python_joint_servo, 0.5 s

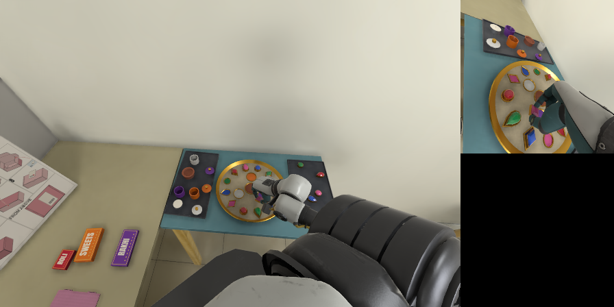R joints -35 38 115 21 -40 17, 287 -359 827, 0 1 -100, 100 8 0, 7, tips 15 31 124, 15 62 125, 7 45 63, -10 43 56, -22 42 51. Torso joints 449. Base. Head -36 50. Camera 51 -50 1547, 52 -37 -77, -58 -81 0
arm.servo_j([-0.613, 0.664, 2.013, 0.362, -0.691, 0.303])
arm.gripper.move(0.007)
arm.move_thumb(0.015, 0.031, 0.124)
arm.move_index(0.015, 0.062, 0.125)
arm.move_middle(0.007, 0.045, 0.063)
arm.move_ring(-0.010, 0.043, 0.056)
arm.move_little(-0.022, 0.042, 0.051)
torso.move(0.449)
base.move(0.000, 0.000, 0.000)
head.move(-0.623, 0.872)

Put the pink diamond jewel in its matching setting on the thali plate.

arm.servo_j([-0.309, 0.484, 1.953, 0.756, -1.017, -0.498])
arm.gripper.move(0.000)
arm.move_thumb(0.016, 0.044, 0.120)
arm.move_index(0.017, 0.049, 0.121)
arm.move_ring(-0.010, 0.043, 0.055)
arm.move_little(-0.021, 0.041, 0.051)
